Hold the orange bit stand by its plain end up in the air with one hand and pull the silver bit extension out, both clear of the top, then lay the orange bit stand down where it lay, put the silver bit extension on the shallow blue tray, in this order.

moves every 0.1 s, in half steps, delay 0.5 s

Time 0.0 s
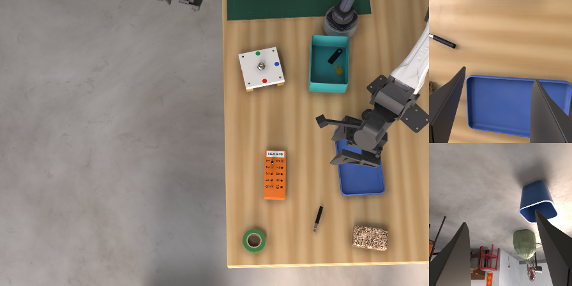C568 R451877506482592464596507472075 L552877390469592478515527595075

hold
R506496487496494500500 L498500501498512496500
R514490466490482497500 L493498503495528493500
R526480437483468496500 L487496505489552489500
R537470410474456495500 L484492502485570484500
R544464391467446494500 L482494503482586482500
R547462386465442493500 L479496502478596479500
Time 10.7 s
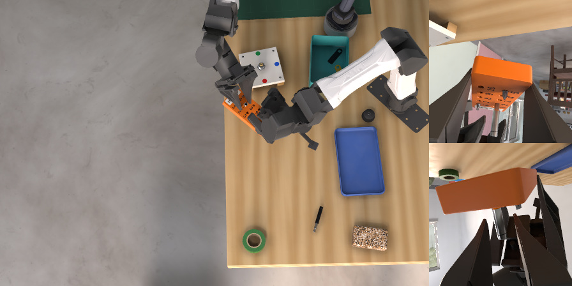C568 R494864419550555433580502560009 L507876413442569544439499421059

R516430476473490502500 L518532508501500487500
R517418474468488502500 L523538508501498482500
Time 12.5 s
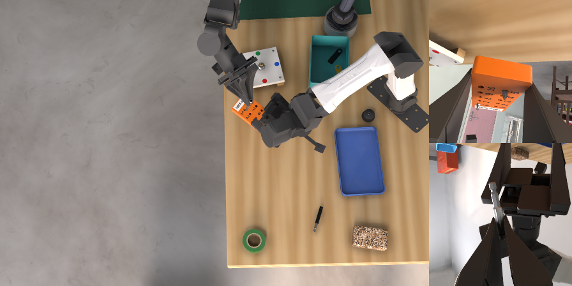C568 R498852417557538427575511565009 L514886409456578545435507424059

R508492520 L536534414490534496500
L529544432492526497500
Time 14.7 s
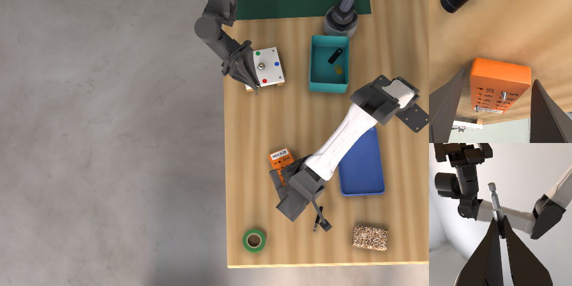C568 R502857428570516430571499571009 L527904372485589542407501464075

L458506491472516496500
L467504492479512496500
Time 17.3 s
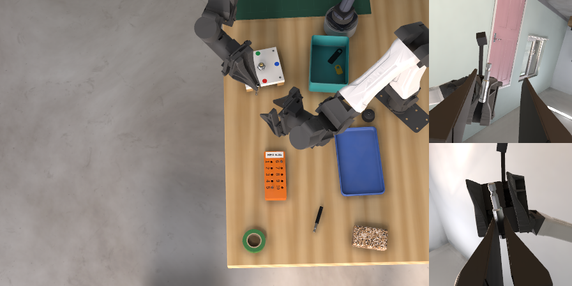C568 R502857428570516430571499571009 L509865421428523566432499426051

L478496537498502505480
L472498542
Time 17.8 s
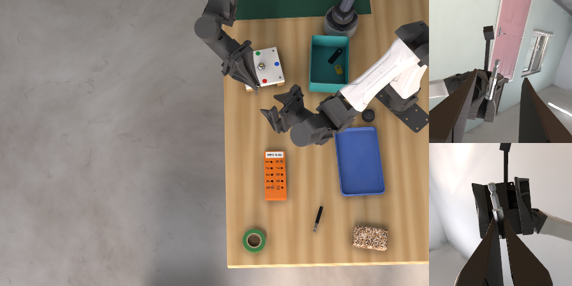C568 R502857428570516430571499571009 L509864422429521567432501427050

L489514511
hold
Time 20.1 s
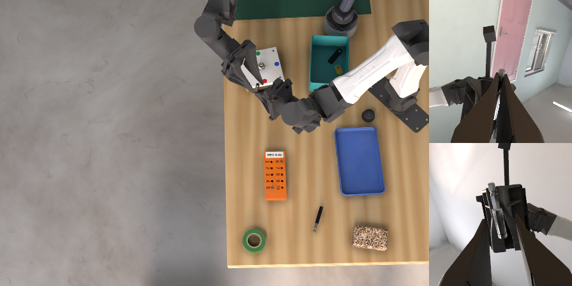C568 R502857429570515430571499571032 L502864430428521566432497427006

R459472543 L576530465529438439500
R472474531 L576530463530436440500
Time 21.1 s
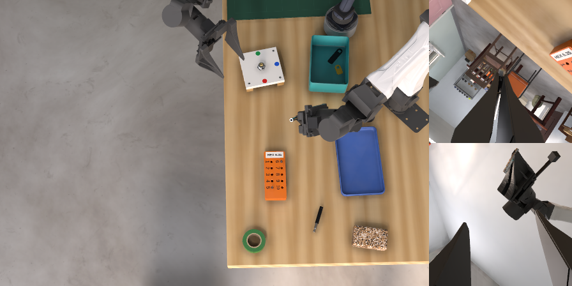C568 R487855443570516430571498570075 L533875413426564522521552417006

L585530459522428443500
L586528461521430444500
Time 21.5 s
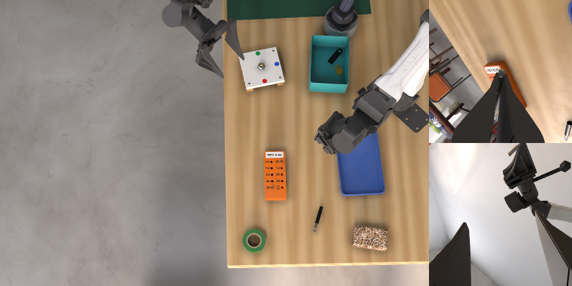C568 R487855443570516430571498570075 L549881406448585507571548448006

L555514476509456464500
L540510482507468475500
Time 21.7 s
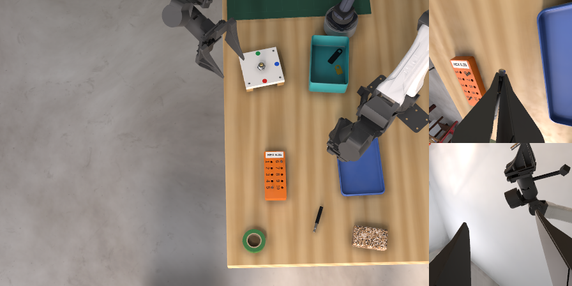C568 R487855443570516430571498570075 L557885402462593504588537470006

L521504487503482486500
L509500490
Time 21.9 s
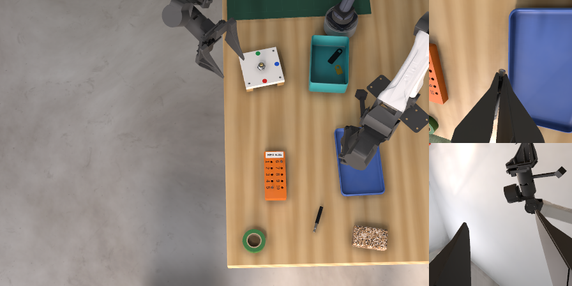C568 R487855443570516430571498570075 L565888399479598504597521493006

hold
hold
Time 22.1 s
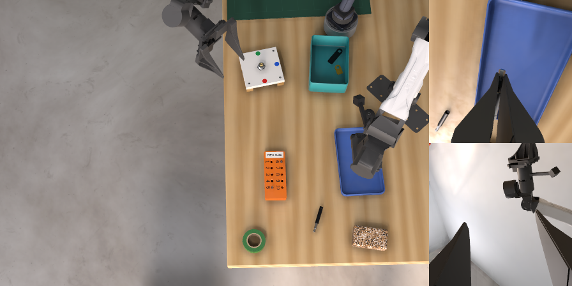C568 R487855443570516430571498570075 L572890397492600505599507511006

L497518503504498500500
L495536509511498500500
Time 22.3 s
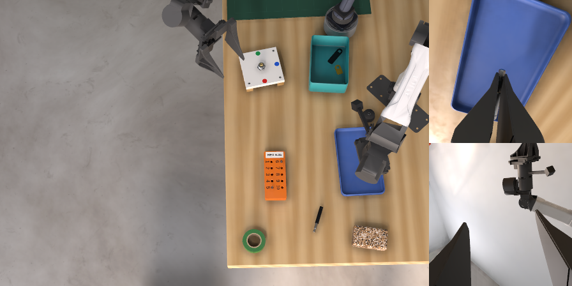C568 R487855443570516430571498570075 L575891396498600507598500519006

L495548515514498498500
L494548517514498498500
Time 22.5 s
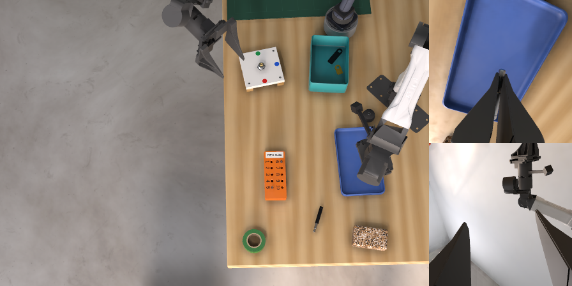C568 R487855443570516430571498570075 L575891396500600507598499520006

L495542515511498500500
L496534510
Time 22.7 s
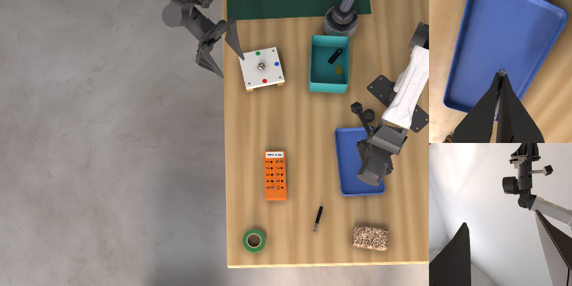C568 R487855443570516430571498570075 L575891396499600507598499520006

L495528509506500500500
L497526508
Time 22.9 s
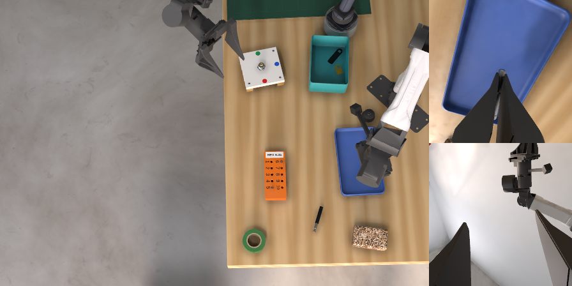C568 R487855443570516430571498570075 L575894396499599510598499520006

L497522508
L497516508
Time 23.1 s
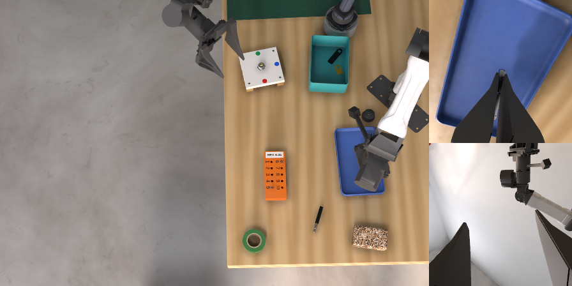C568 R487854443570516430571498570075 L574898397500599514598497520006

hold
L498506505
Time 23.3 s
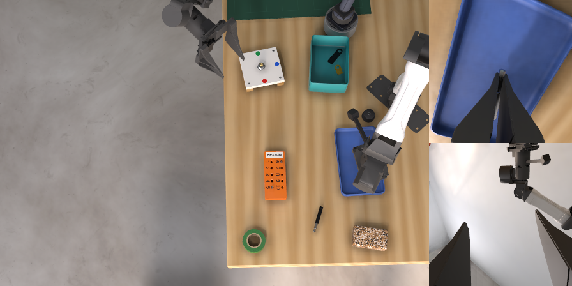C568 R487854443570516430571498570075 L574901397500599515598497520006

hold
hold
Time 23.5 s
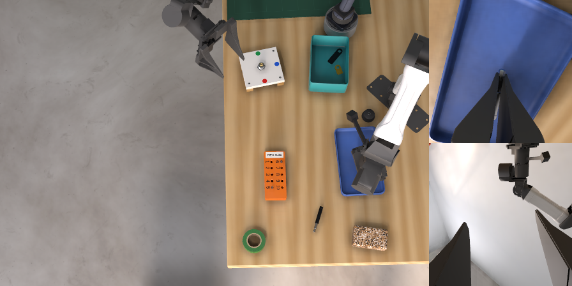C568 R487854443570516430571498570075 L574903398500599516598497520006

L498504505503498501512
hold
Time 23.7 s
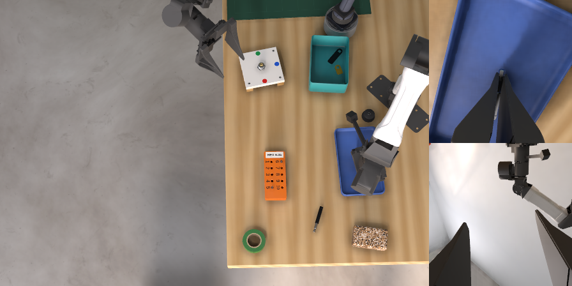C568 R487854443570516430571498570075 L574904398500599516598497520006

hold
hold
L497494503503500501504
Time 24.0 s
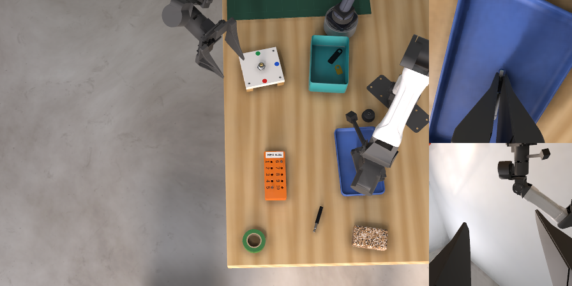C568 R487854443570516430571498570075 L574904398500599516598497520006

L498472501
L498448494507500501521
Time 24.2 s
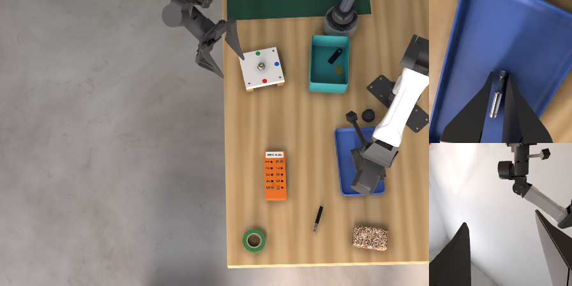C568 R487854443570516430571498570075 L574904398500599516598497520018

L493428483510500504500
L495420476517500504523
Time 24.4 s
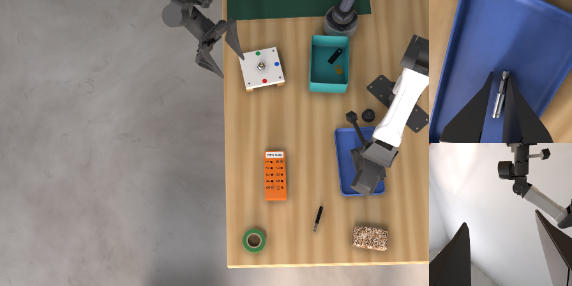C568 R487854443570516430571498570075 L574904398500599516598497520018

L499424477524500501500
L500438483526500500510
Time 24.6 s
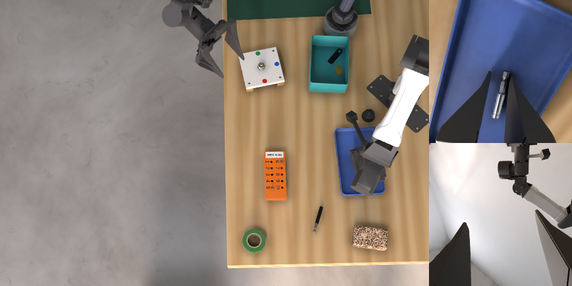C568 R487854443570516430571498570075 L574903398501598518598496520022

L499452487522500500500
L499468492513500501500
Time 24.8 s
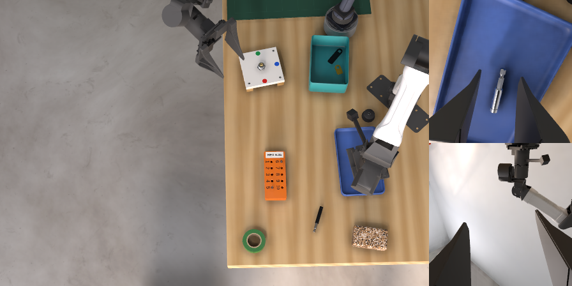C568 R487854443570516430571498570075 L574897398500598521598496520043

hold
L498494496
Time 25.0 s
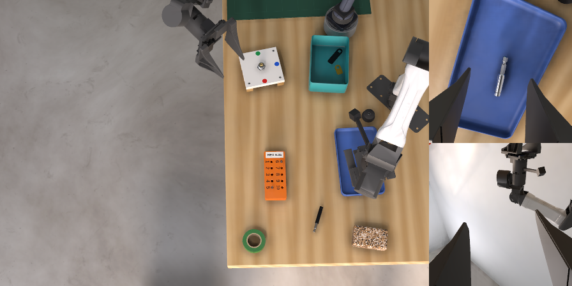C568 R487854443570516430571498570075 L574889395500596527598495519066

hold
hold
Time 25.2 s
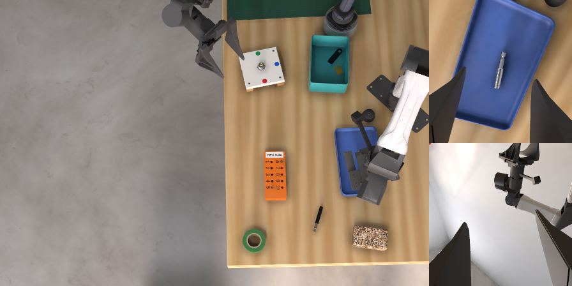C568 R487854443570516430571498570075 L574884394500594534598493519075

hold
hold
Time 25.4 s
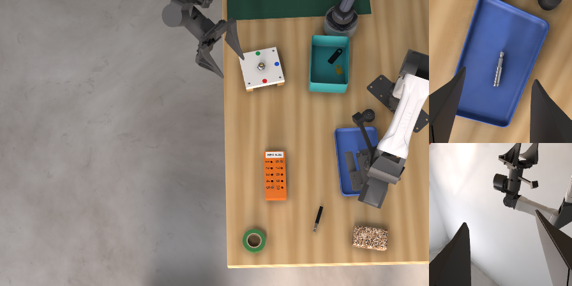C568 R487854443570516430571498570075 L574883394500593536598492519075

hold
hold
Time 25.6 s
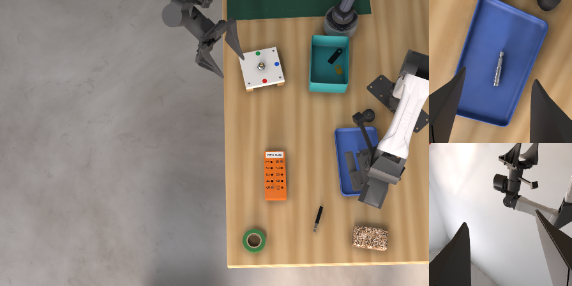C568 R487854443570516430571498570075 L574883394500593536598492519075

hold
hold
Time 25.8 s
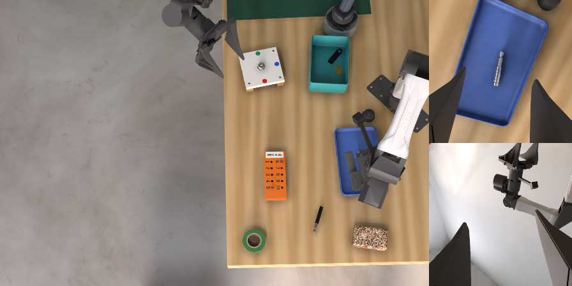C568 R487854443570516430571498570075 L574883394500593536598492519075

hold
hold
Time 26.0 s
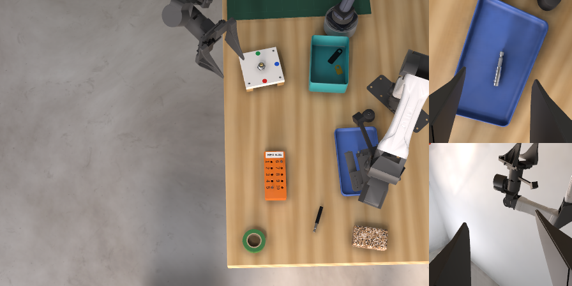C568 R487854443570516430571498570075 L574883394500593536598492519075

hold
hold
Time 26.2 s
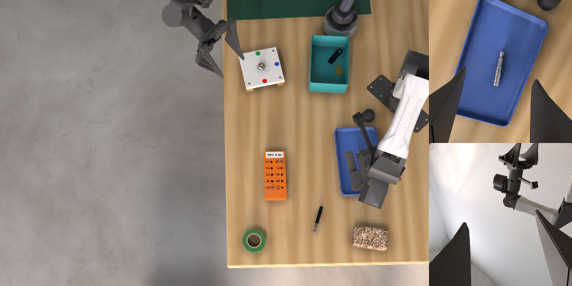C568 R487854443570516430571498570075 L574883394500593536598492519075

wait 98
R502482504
hold
hold
hold
hold
hold
hold
hold
hold
hold
hold
hold
hold
hold
hold
hold
hold
hold
hold
hold
hold
hold
hold
hold
hold
hold
hold
hold
hold
hold
hold
hold
hold
hold
hold
hold
hold
hold
hold
hold
hold
hold
done
